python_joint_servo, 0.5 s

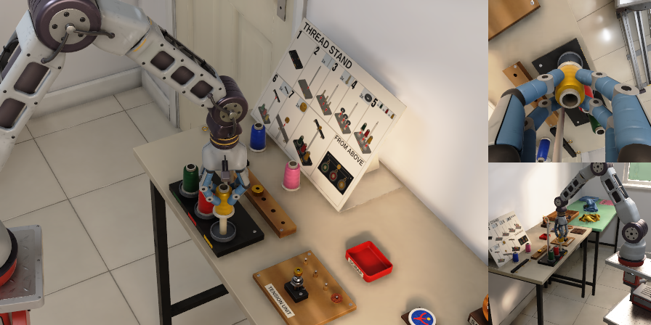R joints 82 30 108 0 42 -165, 350 -522 147, 0 0 -100, 13 99 0, 12, tips 19 -13 146, 18 15 145, -18 15 146, -18 -14 145. Torso joints 421. Camera -892 -281 1363, 73 -17 -66, -20 -98 3
arm.servo_j([1.432, 0.516, 1.889, 0.000, 0.733, -2.873])
arm.gripper.move(0.012)
arm.move_thumb(0.019, -0.013, 0.146)
arm.move_index(0.018, 0.015, 0.145)
arm.move_middle(-0.018, 0.015, 0.146)
arm.move_ring(-0.018, -0.014, 0.145)
torso.move(0.421)

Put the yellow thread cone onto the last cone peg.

arm.servo_j([1.429, 0.570, 1.906, -0.001, 0.662, -2.869])
arm.gripper.move(0.000)
arm.move_thumb(0.019, -0.002, 0.140)
arm.move_index(0.018, -0.002, 0.138)
arm.move_middle(-0.018, -0.002, 0.138)
arm.move_ring(-0.018, 0.003, 0.138)
